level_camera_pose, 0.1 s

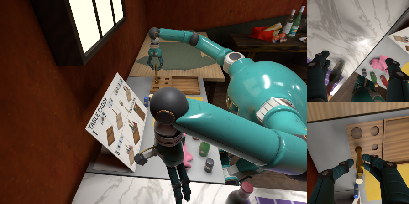R -6 564 1122, 0 100 -1, 98 -1 -18, 18, tips 0 -18 145, 12 17 146, -12 17 147. L 21 444 262, 0 100 1, -44 -1 90, 126, tips 0 75 145, 12 -74 147, -12 -74 147. Base. Camera 711, -2 61 79, 100 4 0
R498641531500600499598499482018t500500500i500500500m500500500 L505611316500600501456499590126t500500500i500500500m500500500 B500500500

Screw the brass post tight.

R498641530501600499599499516018t500501500 L505611315
